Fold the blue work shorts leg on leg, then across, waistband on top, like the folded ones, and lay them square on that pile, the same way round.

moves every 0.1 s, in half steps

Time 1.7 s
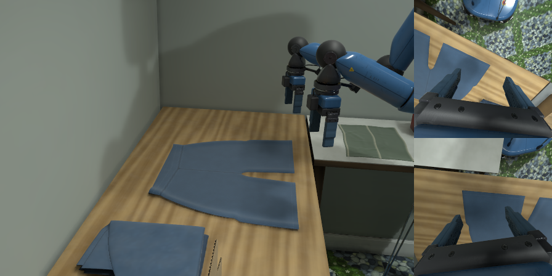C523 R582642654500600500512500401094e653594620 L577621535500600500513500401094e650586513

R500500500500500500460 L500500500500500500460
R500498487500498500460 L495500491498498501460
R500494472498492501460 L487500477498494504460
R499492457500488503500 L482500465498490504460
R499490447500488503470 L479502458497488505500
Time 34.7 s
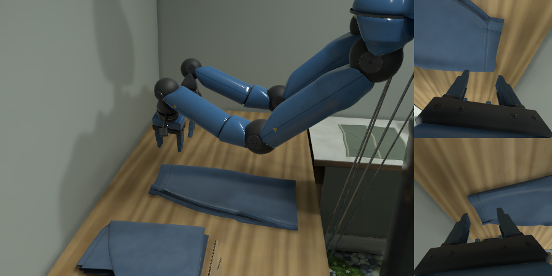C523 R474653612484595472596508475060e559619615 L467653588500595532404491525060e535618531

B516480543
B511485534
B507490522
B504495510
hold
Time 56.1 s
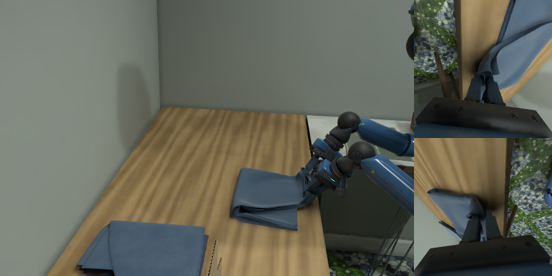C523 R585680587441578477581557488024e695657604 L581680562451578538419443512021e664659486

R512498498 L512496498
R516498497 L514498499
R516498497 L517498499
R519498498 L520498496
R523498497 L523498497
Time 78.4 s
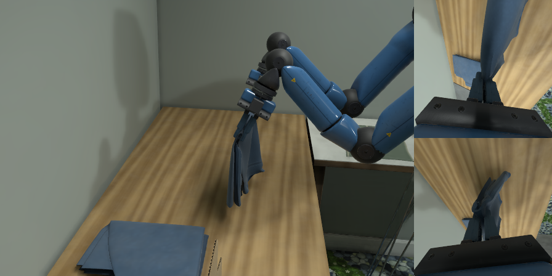C523 R533622586464591479592531475013e617618600 L520622538456589487589540477009e605618519

hold
hold
hold
hold
hold
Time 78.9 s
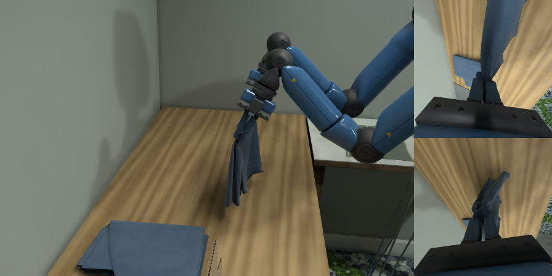C523 R533622586464591479592531475013e617618600 L520622538456589487589540477009e605618519

hold
hold
hold
hold
hold
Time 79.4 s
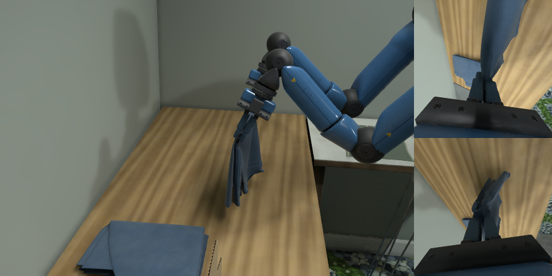C523 R533622586464591479592531475013e617618600 L520622538456589487589540477009e605618519

hold
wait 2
R501496494500504500500 L495496497500504503500
R500494487499508498500 L487496493500508503500
R499494483497510497500 L482496491500510503500
R498494481496512498500 L482494491500510503500
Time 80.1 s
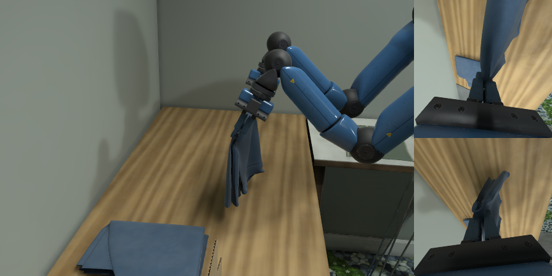C523 R533621583464591480591529470013e617617599 L518622536454588489587542472009e604618518

R498492481496512498500 L481494492503510503500
R499492480496512495500 L480494491501512504500
R500492477496514495500 L480492491500512503500
R498492476495516497500 L480492491500512503500
R498492476495516497500 L478492489501514504500
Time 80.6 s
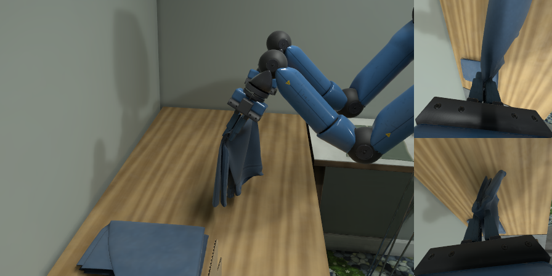C523 R532620578465592481587525457013e615616596 L512620534451587494582544464009e601616515

R500492474496516495500 L479494486501514504500
R500494474495516494500 L479494486501514504500
R501494473493516495500 L479494486501516504500
R503494472493518495492 L480494488501516504500
R503494472493520495500 L479494486501516504500
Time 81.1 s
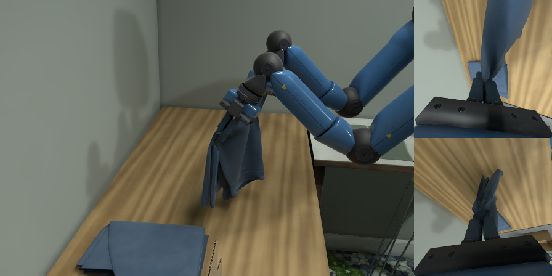C523 R532619570467593482580518443011e613614592 L506619530448585502575547453009e599616511

R503496469492518493500 L480494485499518506500
R505496468491516492500 L480494485499518506500
R505496468488516492496 L483496485500518503500
R505496468488516492500 L483496485501518502500
R506496467488516492500 L483496485503518503500
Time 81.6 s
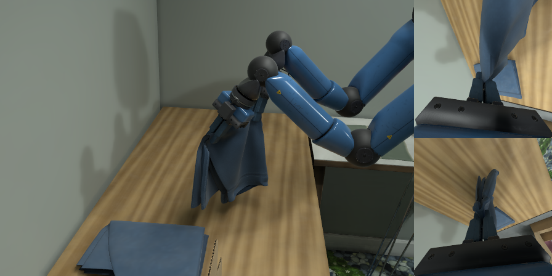C523 R533618562470593479571507430009e612612588 L501618527447584510565549442009e596614507

R506496467487518493500 L483496483503518503500
R505496465487518493500 L485496481500518503500
R505496465487516490500 L486494483500520503500
R507496464487516490500 L486496483501520502500
R507496464487518490500 L486496483501518502500
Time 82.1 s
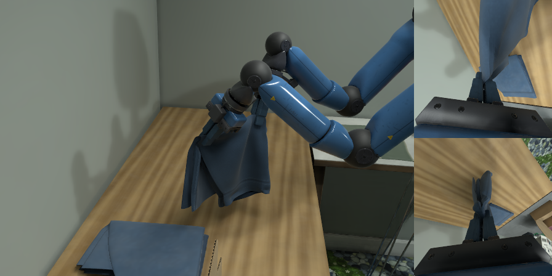C523 R534618552475593472558492419009e611611585 L496618522448583522552551431009e593612502

R507496464487518490500 L488496482501518504500
R507496464488518492500 L488498482501520504500
R507498464488518492500 L489496480501520502500
R505498462485518491500 L491496482501518502500
R505496462485516491500 L493498482501518504500
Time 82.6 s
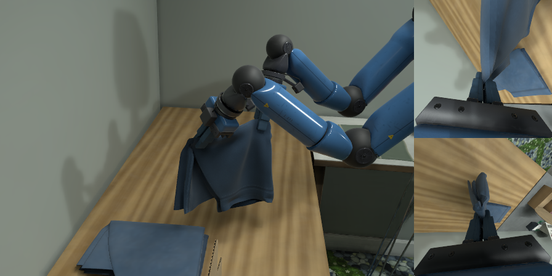C523 R535617541477591465542477412009e611610582 L492617517451581532538552423009e590610497

R507496464488516492500 L493498482501518504500
R508496462487518493500 L495496484501518502500
R507496461485516494500 L495496484501518502500
R507498461485516494500 L496498483501518502500
R507498461485516494500 L497498484501518502500
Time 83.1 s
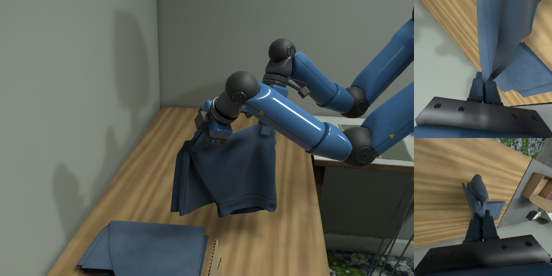C523 R537617530477588457526463411009e612610579 L491617512456580541523554419009e587607492

R505498462485516494500 L496498485501518502500
R507498464486516496500 L496498485501516502500
R507498464486514496500 L499498486501516502500
R507498464488514494500 L500498487500516503500
R507498464488514494500 L499498486500516503500
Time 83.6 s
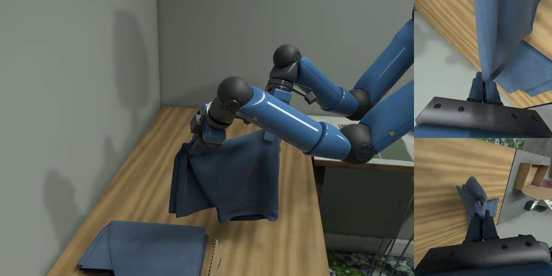C523 R538617520475583450511451413009e614611577 L490617508462579548509555417009e585603488

R508498465486514496500 L499498486501514502500
R506500467489512496500 L498498488501514502500
R506498469489512496500 L500498490501514502500
R506498469489512496500 L500498490501512502500
R507498471489510496500 L501498489501512502500
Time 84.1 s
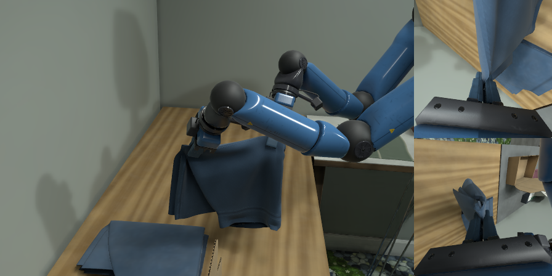C523 R539617510472579445499442418009e617611574 L490617505468578553498556417009e582600485

R507498474490510498500 L501498489501512502500
R506498475492510496500 L501496492501510502500
R506498475492508496500 L499496493500510503500
R505498481493506498500 L501498494498508501500
R504500489496504498500 L500498497500504500500
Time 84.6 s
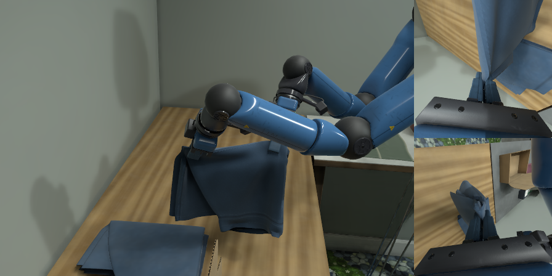C523 R540617503469575442490437423009e618612572 L490617502473578556489556418009e580597483

hold
hold
R504498502
hold
hold
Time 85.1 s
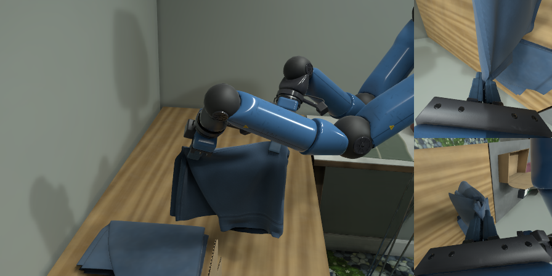C523 R540617503469575441489436424009e618612572 L490617502474578557489556418009e580596483

hold
hold
hold
hold
hold
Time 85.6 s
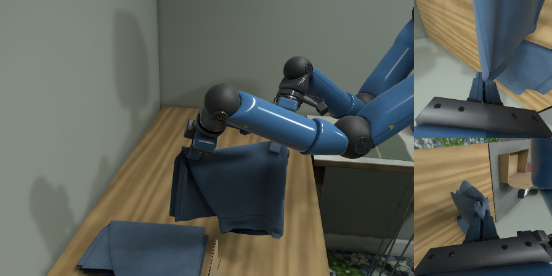C523 R540617503469575441489436424009e618612572 L490617502474578557489556418009e580596483

hold
hold
hold
hold
hold
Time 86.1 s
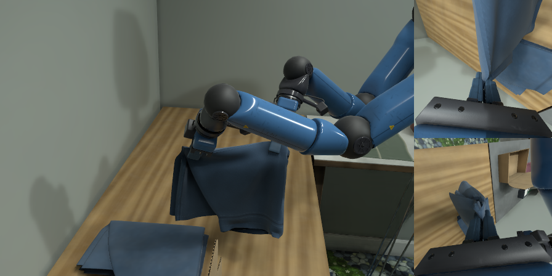C523 R540617503469575441489436424009e618612572 L490617502474578557489556418009e580596483

hold
hold
hold
B502501500
B505505500
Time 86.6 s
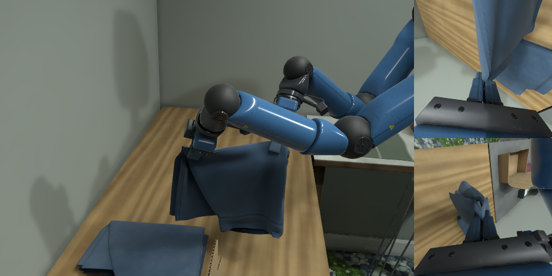C523 R540617503469575441489436424009e618612572 L490617502474578557489556418009e580596482

B509511500
L496502498 B513517500
B517521500
B520526500
B524530500
